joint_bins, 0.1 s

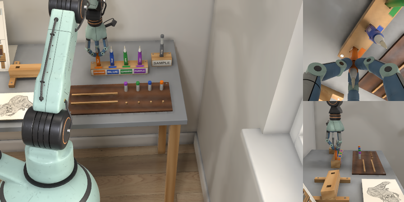R joints -17 37 79 -3 56 166, 543 173 909, -1 1 -100, -84 -54 0, 8, tips 0 -11 146, 9 6 146, -12 7 146. Torso joints 250. Base. Camera -658 -606 2015, 65 29 -70, 41 -91 1

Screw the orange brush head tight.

128 128 128 128 129 128 0 128 123 130 134 130 132 123 132 132 128 128 128 128
